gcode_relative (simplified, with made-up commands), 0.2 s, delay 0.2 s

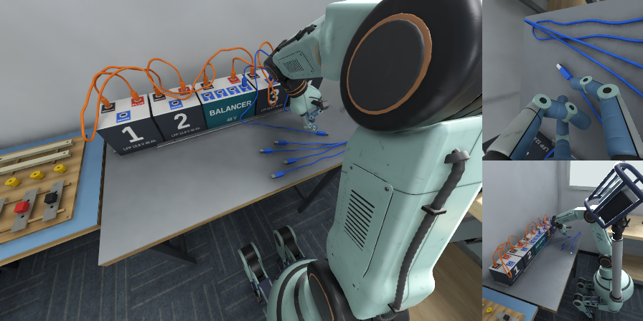R 392 -252 66, -28 -58 -77, 33 69 -64, 30, tips 0 28 102, 18 11 147, -18 10 147. Base. Camera 87 180 448, 54 -24 -81, -41 -91 0

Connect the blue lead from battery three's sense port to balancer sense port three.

G91 G1 X-3.7 Y-5.2 Z-5.3 A0.0 B0.1 C-1.0 S30.3
